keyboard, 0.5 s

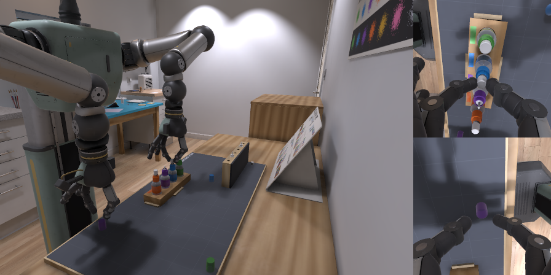R -271 366 530, -4 100 3, -92 -5 39, 26, tips 0 -23 145, 23 102 129, 0 21 147, -23 102 129. L -113 310 764, -5 100 1, 92 5 -38, 8, tips 0 13 145, 23 -77 145, 0 -13 147, -23 -78 145. Base. Camera 440, 1 29 96, 100 -2 0

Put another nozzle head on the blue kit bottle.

L> a1 r6 z8 thumb 0 8 1 index 0 -2 -1 middle 0 -8 1 ring 0 -2 -1
